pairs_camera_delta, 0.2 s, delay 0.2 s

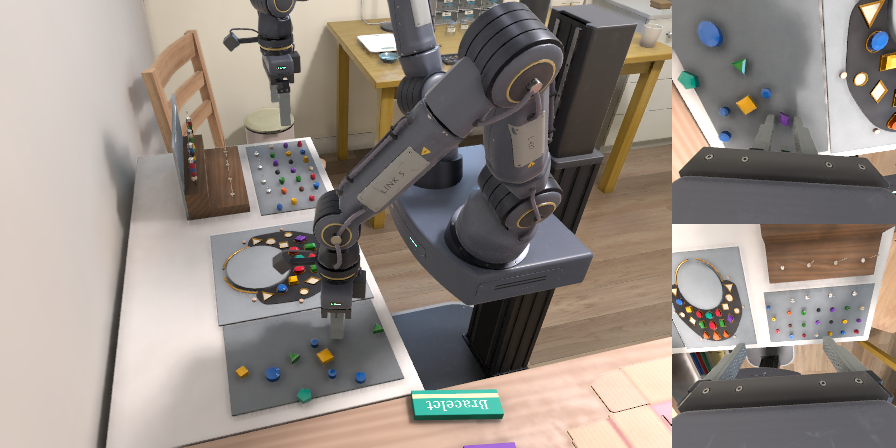R -118 -247 1085, 0 79 61, -26 -59 77, 110. L 3 171 877, 0 80 60, 4 -60 80, 26. Camera 1497, 0 -79 -61

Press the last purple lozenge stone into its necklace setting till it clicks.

R: position x=+0 y=+0 z=+0 | L: position x=+0 y=+7 z=+5 rotation rx=+0.0 ry=-0.1 rz=-0.1
